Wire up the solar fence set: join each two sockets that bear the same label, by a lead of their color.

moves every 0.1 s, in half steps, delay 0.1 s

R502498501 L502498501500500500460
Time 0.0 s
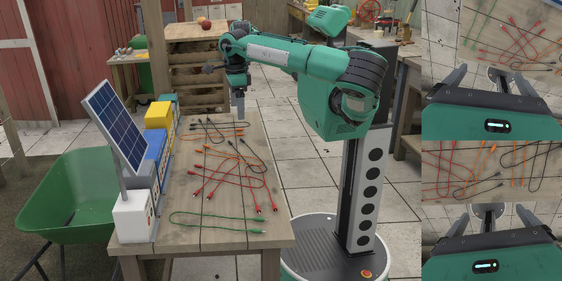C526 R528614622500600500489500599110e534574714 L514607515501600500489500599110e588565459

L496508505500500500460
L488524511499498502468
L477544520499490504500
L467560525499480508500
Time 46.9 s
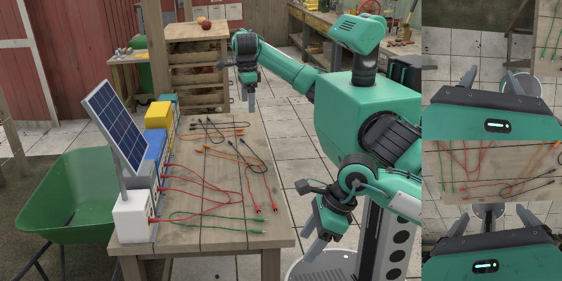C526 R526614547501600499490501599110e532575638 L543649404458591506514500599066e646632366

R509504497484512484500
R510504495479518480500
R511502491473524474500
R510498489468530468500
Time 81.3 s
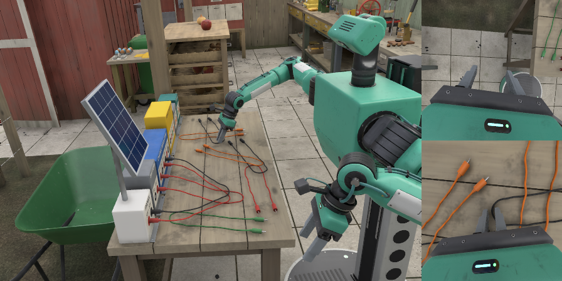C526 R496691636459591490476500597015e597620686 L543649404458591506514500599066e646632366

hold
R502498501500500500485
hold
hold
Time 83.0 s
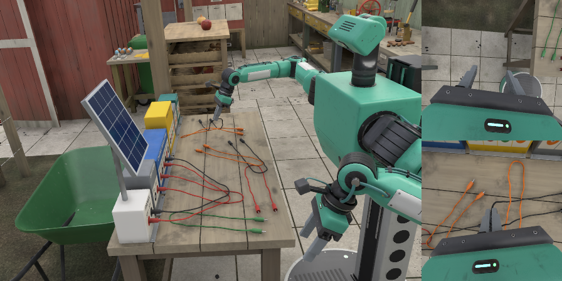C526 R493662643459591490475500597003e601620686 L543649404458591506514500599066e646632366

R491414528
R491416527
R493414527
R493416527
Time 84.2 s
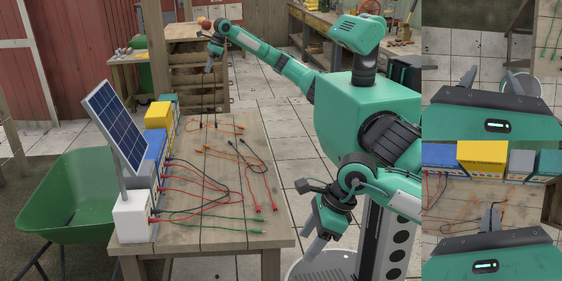C526 R488610659459591489476501597003e583612683 L543649404458591506514500599066e646632366

R501412503e459460484
R502416501e461460483
R500432500
R502454501
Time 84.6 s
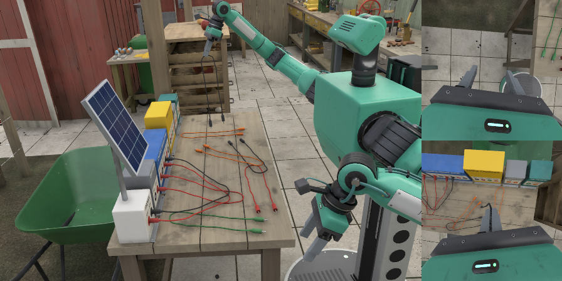C526 R488589660459591489476501597003e574604680 L543649404458591506514500599066e646632366

R502476501
hold
hold
hold
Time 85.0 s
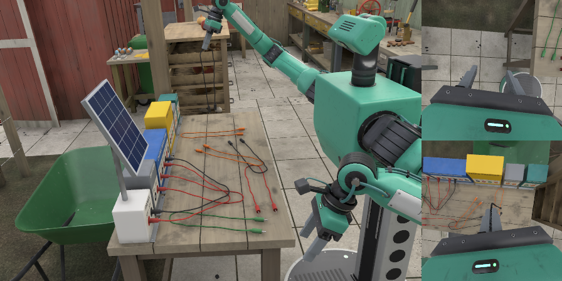C526 R488583660459591489476501597003e571601679 L543649404458591506514500599066e646632366

hold
hold
hold
hold
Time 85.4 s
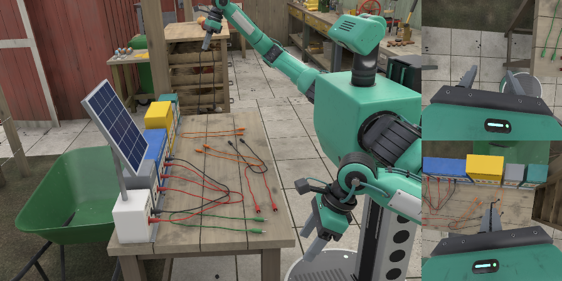C526 R488583660459591489476501597003e572601679 L543649404458591506514500599066e646632366

hold
hold
hold
hold
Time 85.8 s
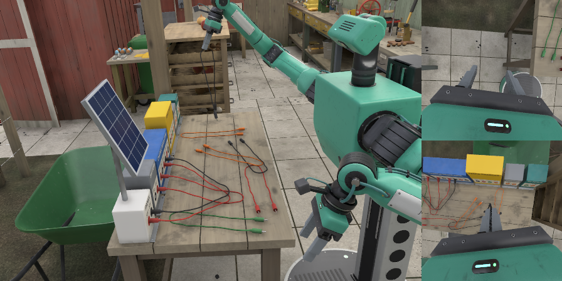C526 R488583660459591489476501597003e572601679 L543649404458591506514500599066e646632366

hold
hold
hold
hold
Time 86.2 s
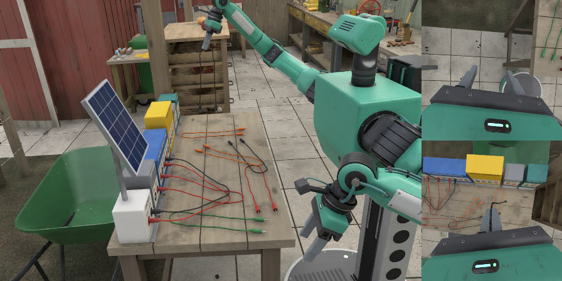C526 R487583660459591489476501597003e572601679 L543649404458591506514500599066e646632366

hold
hold
hold
hold
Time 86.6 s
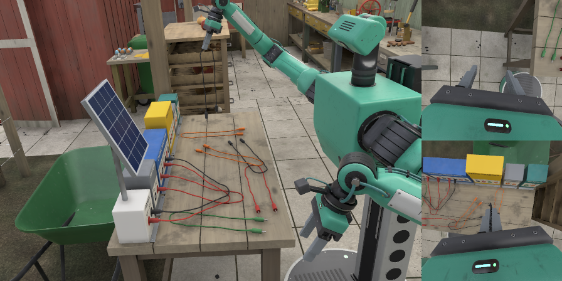C526 R488583660459591489476501597003e572601679 L543649404458591506514500599066e646632366

hold
hold
hold
hold
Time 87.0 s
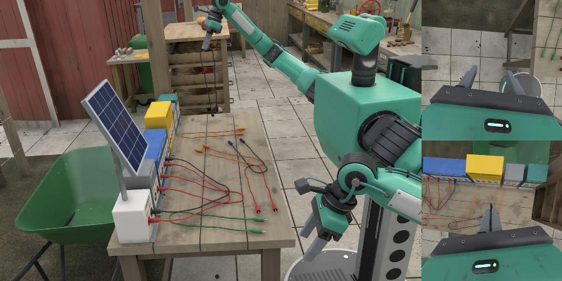C526 R488583660459591489476501597003e572601679 L543649404458591506514500599066e646632366

hold
hold
hold
hold
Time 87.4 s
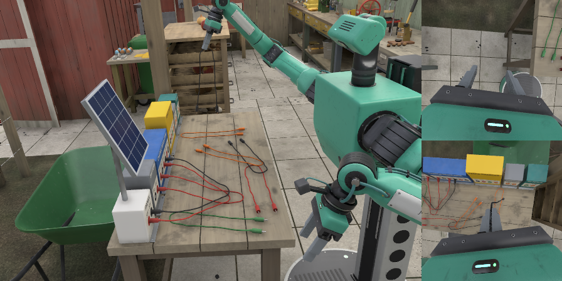C526 R487583660459591489476501597003e572601679 L543649404458591506514500599066e646632366

hold
hold
hold
hold
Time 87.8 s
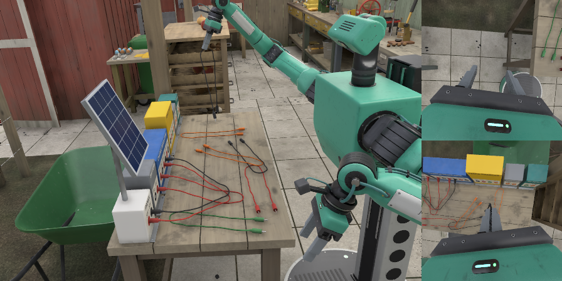C526 R488583660459591489476501597003e572601679 L543649404458591506514500599066e646632366

hold
hold
hold
R502502480502500501500
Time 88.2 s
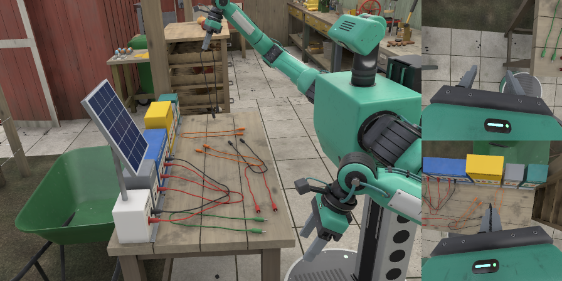C526 R488583660459591489476501597003e572601679 L543649404458591506514500599066e646632366

R500508456
R496512429
R495516408500500500500
R495520395
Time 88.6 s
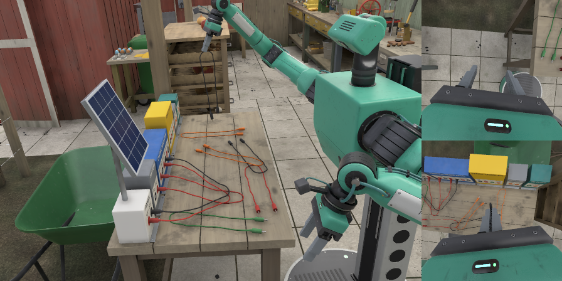C526 R487584654459591490476499597003e570601678 L543649404458591506514500599066e646632366

R495522393
R496520391e471482484
R494520391
R494520391
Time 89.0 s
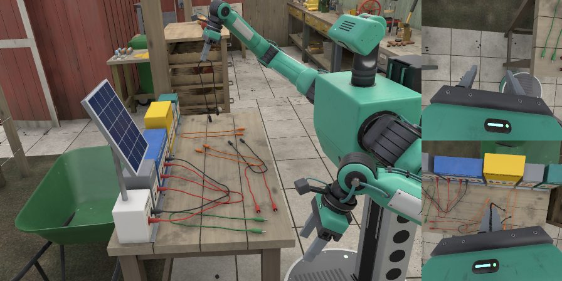C526 R485589629459591491476499597003e565599676 L543649404458591506514500599066e646632366

R494522391
R494520391
R495522393e452476465
R496530396e456480467
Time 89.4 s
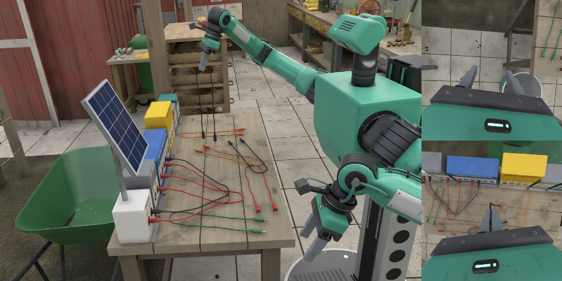C526 R484594609459591491476499597003e555596670 L543649404458591506514500599066e646632366

R498540403e456488467
R501564420e465506478
R505582441e478518491
R511594453
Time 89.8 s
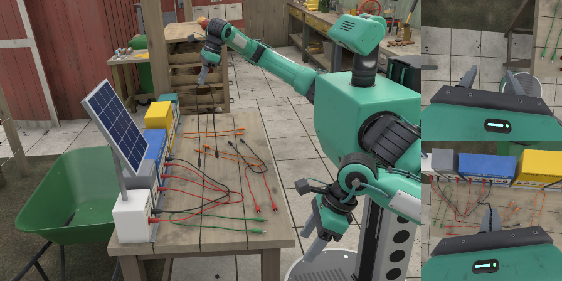C526 R483601587459591491476499597003e547593663 L543649404458591506514500599066e646632366

R519594454
R525588443
R529580432
R531572424e459506465
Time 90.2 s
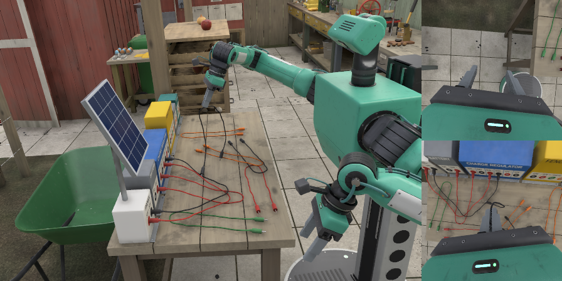C526 R486624574459591491476499597003e542598661 L543649404458591506514500599066e646632366

R533566418497498501500e455502458
R536562417
R535562419
R533564418
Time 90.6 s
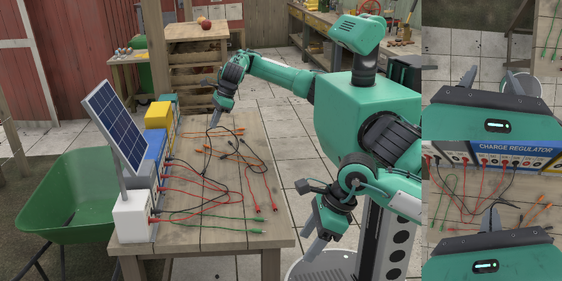C526 R491637559459591490476499597003e533600652 L543649404458591506514500599066e646632366

R534564416
R534564416e443516418
R533564418e447514411
R535564419
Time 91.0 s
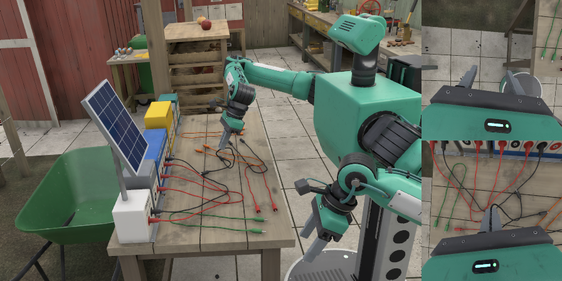C526 R499653538459591491476499597003e520603636 L543649404458591506514500599066e646632366

R534564421
R529574430
R524582440
R518588459e481550443
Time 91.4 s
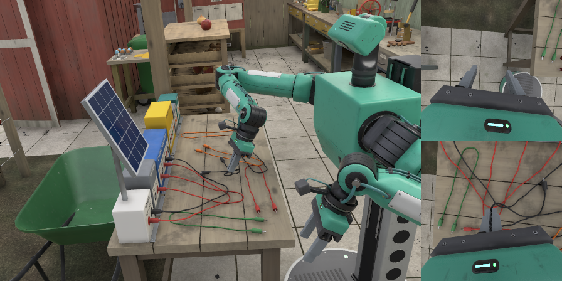C526 R506668521459591491476499597003e510609617 L543649403458591506514500599066e646632366

R512586477 Le494502500
R507568492
R504546499498500499527
R501520503
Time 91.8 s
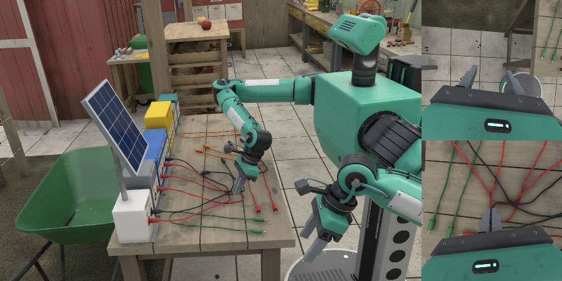C526 R508685515459591491476499597003e508620608 L543649404458591506514500599066e646633366

R501506503
hold
R502494501
R501474503
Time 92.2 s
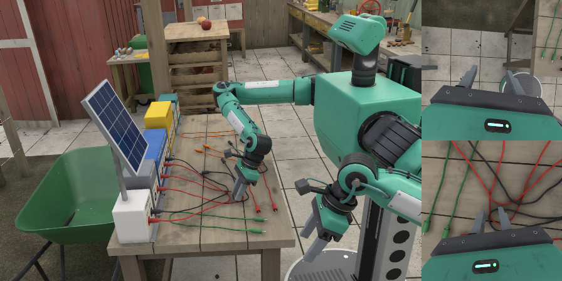C526 R508689515459591490476500597030e508622608 L543649404458591506514500599066e646632366

R501450503
R501422503e502450501
R501406503e503438505
R501418503
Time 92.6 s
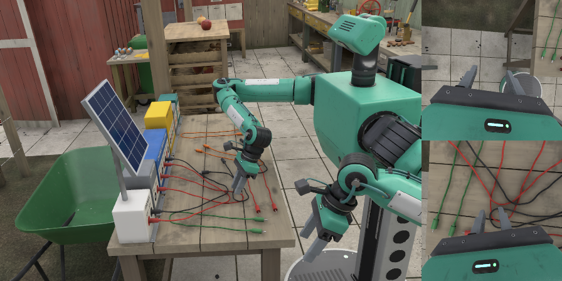C526 R508679515459591490476500597030e508616609 L543649404458591506514500599066e646633366

R501442503
R501470503
hold
hold
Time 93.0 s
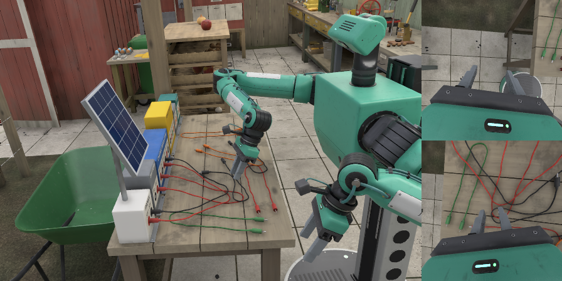C526 R508666515459591490476500597030e508609610 L543649404458591506514500599066e646632366

hold
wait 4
R495500522
R485504546
R474506572
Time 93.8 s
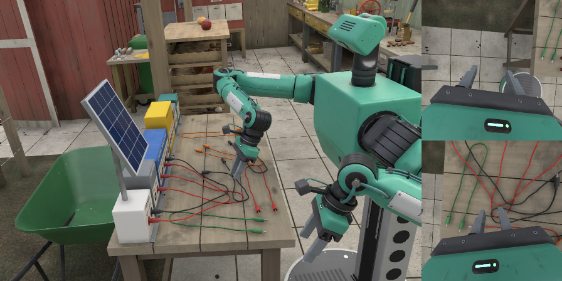C526 R508667516459591490476500597030e509609611 L543649403458591506514500599066e646632366

R468508591500500500536e537504599
R464508602500502500500e547506606
R461508605e556506605
R461510605
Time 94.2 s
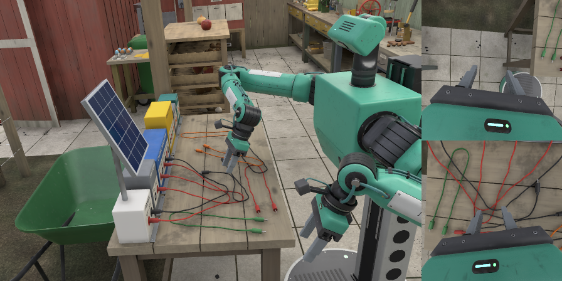C526 R501668534459591490476500597055e516610631 L543649404458591506514500599066e646633366

R459510605
R460512603502502501500
R461516599e563510571
R464522579e549510550
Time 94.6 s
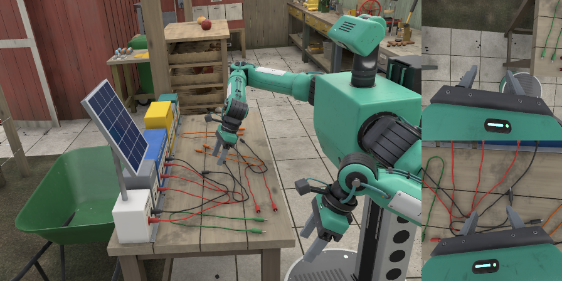C526 R492671556459591491477500597066e530613652 L543649404458591506514500599066e646633366

R470524553e532512532
R480524527e514512515
R489516509
hold
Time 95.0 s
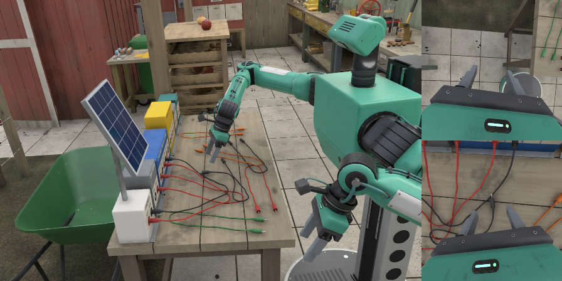C526 R485676568459591491477500597066e538615660 L543649404458591506514500599066e646633366

hold
hold
R502498501
R502502501499502502460
R498518499497502501500
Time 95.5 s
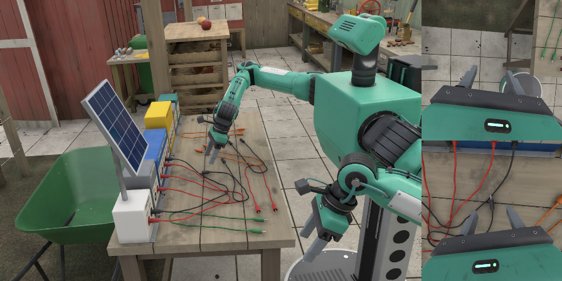C526 R484677568459591491478499597066e538616660 L543649404458591506514500599066e646633366

R494538498498504499500
R488554498498504499500
R482560496499504502500
R484552497500504500500
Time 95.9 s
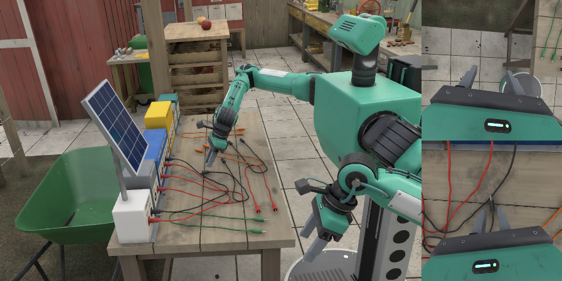C526 R483684567459591491480500598026e536619659 L543649404458591506514500599066e646633366

R491534497500502500500e487510487
R496514499
hold
R501498503
